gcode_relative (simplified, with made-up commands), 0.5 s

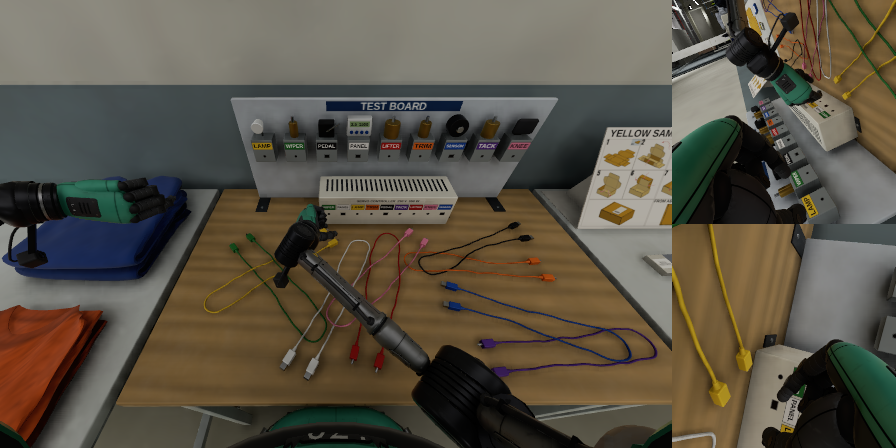R 549 22 84, 46 -65 -60, 78 62 -8, 15, tips 15 26 125, 15 68 126, 6 44 75, -10 40 66, -22 39 60. L 490 362 249, 88 -29 -38, 34 94 6, 15, tips 15 -25 124, 15 -67 125, 6 -44 74, -10 -40 66, -21 -39 60. Base. Head 0 43. Camera 109 1 570, 69 0 -73, 0 -100 0

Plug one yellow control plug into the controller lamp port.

T1 G91 G1 X0.7 Y4.9 Z-35.8 A-0.3 B0.0 C-1.2 S14.2
